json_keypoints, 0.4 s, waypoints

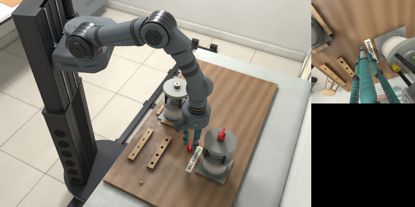R 521 -243 64, -1 0 -100, 100 -1 -1, 30. Base. Camera 482 -1012 1070, -9 69 -72, 99 13 0
{"arm": {"points": [521.9, -242.4, 184.4, 496.1, -242.6, 64.5, 546.3, -243.2, 64.2]}, "base": [0.0, 0.0, 0.000]}

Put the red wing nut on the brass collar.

{"arm": {"points": [522.2, -240.8, 168.3, 496.6, -241.1, 48.4, 546.7, -241.7, 48.2]}, "base": [-0.1, -0.2, 0.000]}
